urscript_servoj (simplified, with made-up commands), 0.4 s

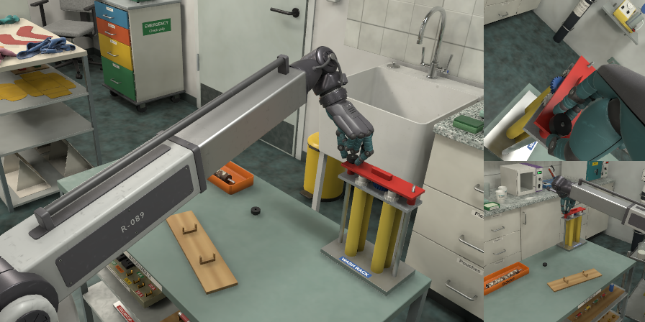R joints -25 100 307 -38 -99 87, 809 236 271, 1 0 -100, 38 -93 0, 24, tips 15 27 122, 24 65 123, 7 66 122, -8 28 67, -17 31 57. Torso joints 686. Base. Camera 147 -567 818, 37 79 -49, 91 -41 2
servoj([-0.4410, 1.7427, 0.307, -0.6560, -1.7314, 1.5145])
rq_move(189)
set_thumb([0.015, 0.027, 0.122])
set_index([0.024, 0.065, 0.123])
set_middle([0.007, 0.066, 0.122])
set_ring([-0.008, 0.028, 0.067])
set_little([-0.017, 0.031, 0.057])
set_torso([0.686])
set_base([0.000, 0.000, 0.0000])

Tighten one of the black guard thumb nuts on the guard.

servoj([-0.3735, 1.7630, 0.227, -0.4121, -1.2543, 0.7210])
rq_move(161)
set_thumb([0.015, 0.023, 0.122])
set_index([0.024, 0.073, 0.123])
set_middle([0.007, 0.073, 0.122])
set_ring([-0.008, 0.029, 0.073])
set_little([-0.018, 0.031, 0.066])
set_base([0.000, 0.000, 0.0005])
